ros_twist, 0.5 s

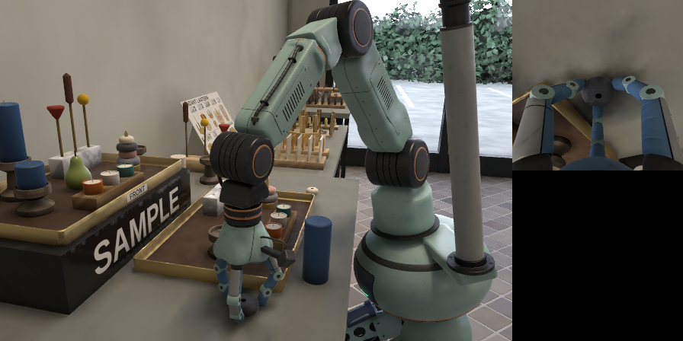R 359 338 15, -1 -1 -100, 98 21 -1, 45, tips 0 -30 146, 28 16 146, -26 15 146. Base. Camera 391 941 428, -8 -95 -29, -100 8 1

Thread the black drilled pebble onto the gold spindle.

twist: {linear: {x: -0.014, y: -0.066, z: 0.110}, angular: {x: 0.00, y: 0.00, z: 0.00}}
gripper: {position: 0.031}
thumb: {thumb_x: 0.000, thumb_y: 0.000, thumb_z: 0.000}
index: {index_x: 0.000, index_y: 0.000, index_z: 0.000}
middle: {middle_x: 0.000, middle_y: 0.000, middle_z: 0.000}
cmd_vel: {linear: {x: 0.000, y: 0.000}, angular: {z: 0.000}}
